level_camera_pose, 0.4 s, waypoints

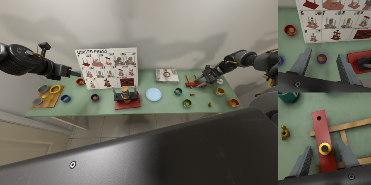R 478 611 464, -50 87 -2, -3 1 100, 53. L -352 371 344, 11 85 52, 98 0 -22, 53. Base. Camera 648, 0 85 52, 100 0 0
R619653366450587498497501600053 L412593336511585552598500478053 B500500500

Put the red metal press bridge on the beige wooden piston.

R619654366450587499497500600053 L412593336511585551598500478053
